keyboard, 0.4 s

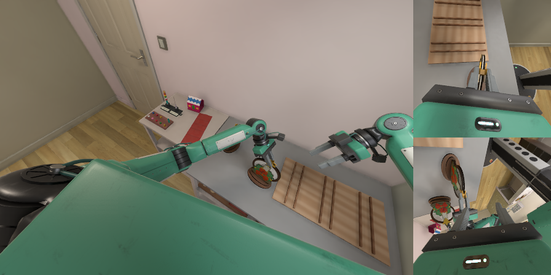R 420 468 249, -68 72 -14, -19 -35 -92, 63. L 317 620 309, 47 74 -49, -72 0 -69, 16. Base. Camera 829, 0 80 60, 100 0 0

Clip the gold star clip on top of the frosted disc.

L> d2 f4 s2 i2 j2 x16
